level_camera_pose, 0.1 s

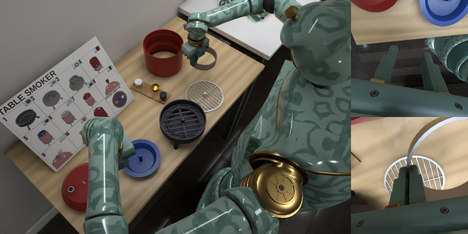R 87 884 807, -1 100 0, 79 1 62, 3. L -161 757 281, 0 100 -1, 86 0 51, 36. Base. Camera 1812, 1 86 51, 100 -1 0
R522721452499600500579501562003 L460689320500600499586500551036 B500500500

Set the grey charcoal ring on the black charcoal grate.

R516718439500600500585500552000
